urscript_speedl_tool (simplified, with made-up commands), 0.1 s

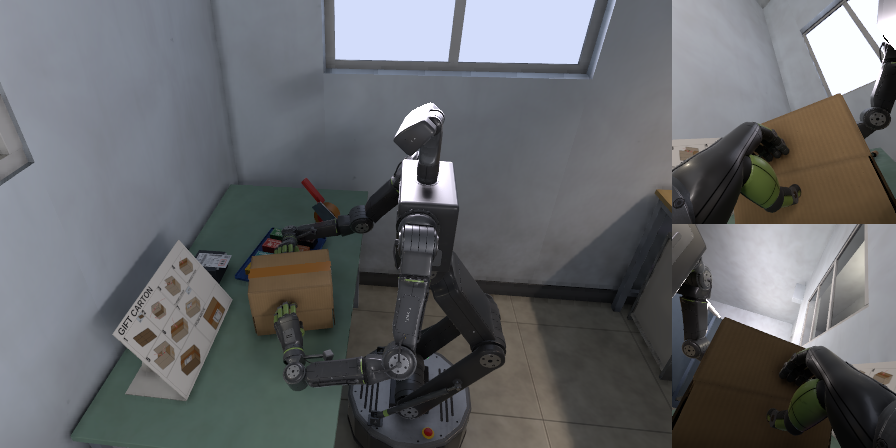R -166 1063 1277, 22 40 -89, -24 -86 -45, 47, tips 15 15 125, 21 75 125, 4 78 125, -12 80 122, -27 81 110. L -141 1066 1041, 3 40 92, 33 86 -38, 46, tips 15 -15 124, 21 -74 125, 4 -78 124, -13 -80 122, -28 -82 109. Base. Camera 1177, -1 57 82, 100 1 0

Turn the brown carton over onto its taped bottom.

right: speedl(in_tool([0.079, 0.088, -0.021, -0.07, 0.19, 0.66]), a=5)
right: rq_move(118)
right: set_thumb([0.000, 0.000, 0.000])
right: set_index([-0.001, 0.010, -0.001])
right: set_middle([0.000, 0.000, 0.000])
right: set_ring([0.000, 0.000, 0.000])
right: set_little([0.000, 0.000, 0.000])
left: speedl(in_tool([0.048, -0.083, -0.055, -0.05, 0.37, -0.56]), a=5)
left: rq_move(119)
left: set_thumb([0.000, 0.000, 0.000])
left: set_index([0.000, 0.000, 0.000])
left: set_middle([0.000, 0.000, 0.000])
left: set_ring([0.000, 0.000, 0.000])
left: set_little([0.000, 0.000, 0.000])
set_base([0.000, 0.000, 0.00])
